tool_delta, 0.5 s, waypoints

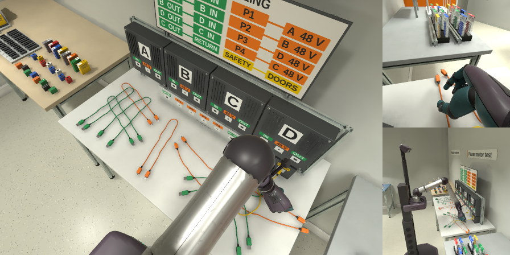R 393 879 260, 51 83 21, 38 0 -93, 14, tips 15 26 124, 15 68 125, 6 43 74, -10 40 66, -21 39 60. Base. Camera 1760, 2 83 56, 100 -3 0

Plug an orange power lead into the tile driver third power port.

R497593525457503564500t500500500i500500500m500500500r500500500l500500500 B500500500
